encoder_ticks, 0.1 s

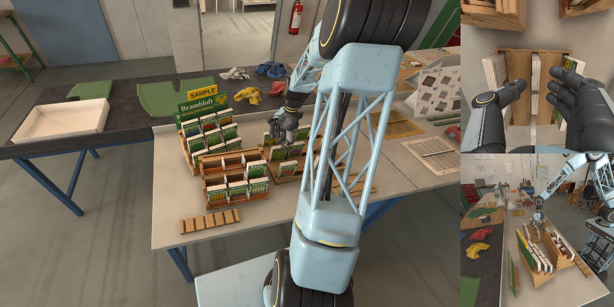R joints 27 29 3 108 1 39 -23, 649 -259 180, 7 0 -100, 100 -5 7, 41, tips 0 -33 176, 30 31 179, 0 31 178, -30 31 178. Torso joints 507. Base. Camera 17 180 858, 66 -19 -73, -28 -96 0
2350,2376,2077,3278,2060,2496,1792,41,0,-33,176,30,31,179,0,31,178,-30,31,178,507,0,0,2048

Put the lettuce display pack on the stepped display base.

2347,2391,2073,3282,2055,2473,1795,40,0,-33,176,30,31,179,0,31,178,-30,32,178,507,0,0,2048
